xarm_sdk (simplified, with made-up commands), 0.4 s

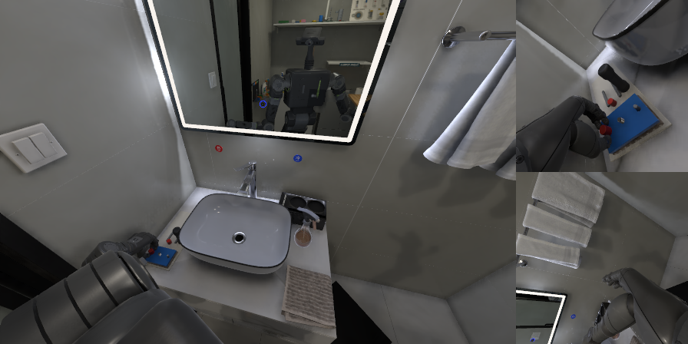R 384 -363 1127, 41 91 9, 85 -35 -39, 96, tips 15 -12 123, 21 106 124, 4 106 125, -13 107 122, -28 104 102. L 113 645 745, 1 18 -98, -92 -38 -8, 17, tips 15 -31 124, 25 -64 125, 6 -63 125, -10 -42 57, -22 -41 52. Base. Head 35 36. Camera 67 51 1439, 65 47 -60, 58 -82 -1
right.set_servo_cartesian([384.3, -362.7, 1126.9, -76.4, -66.7, -36.9])
right.set_gripper_position(850)
right.move_thumb(14.9, -12.0, 123.1)
right.move_index(21.1, 105.6, 124.2)
right.move_middle(3.9, 106.3, 125.3)
right.move_ring(-12.6, 106.7, 121.6)
right.move_little(-28.2, 104.4, 102.2)
left.set_servo_cartesian([113.5, 645.3, 745.2, -175.2, 9.2, -66.6])
left.set_gripper_position(153)
left.move_thumb(15.0, -31.2, 124.3)
left.move_index(24.5, -63.8, 125.5)
left.move_middle(6.0, -63.3, 125.3)
left.move_ring(-9.6, -42.1, 57.3)
left.move_little(-21.7, -40.9, 51.9)
base.move(0.0, 0.0, 0.0)
head.move(35.3, 36.0)

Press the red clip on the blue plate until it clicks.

right.set_servo_cartesian([384.3, -362.7, 1126.9, -76.3, -66.6, -37.0])
left.set_servo_cartesian([117.4, 647.0, 767.1, -175.2, 9.3, -66.6])
left.set_gripper_position(227)
left.move_thumb(14.9, -26.4, 124.3)
left.move_index(23.5, -67.4, 125.5)
left.move_middle(6.0, -67.0, 125.3)
left.move_ring(-9.6, -40.4, 62.8)
left.move_little(-21.1, -39.1, 57.0)
head.move(35.2, 35.9)
